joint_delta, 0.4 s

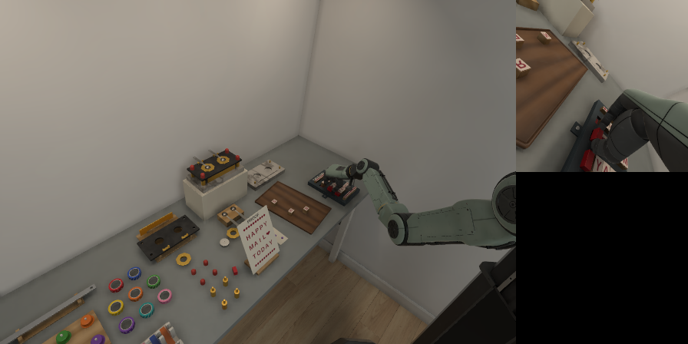R joints 84 29 64 24 -54 -54, 225 -691 47, -7 -23 -97, 75 -66 10, 9, tips 20 36 148, 21 74 150, 8 54 76, -14 52 68. Torso joints 754. Base. Camera 572 367 931, 1 -79 -62, -100 -6 5

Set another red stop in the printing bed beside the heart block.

R487523475449473535491t501514496i502487496m500499501r500499500 B500500500
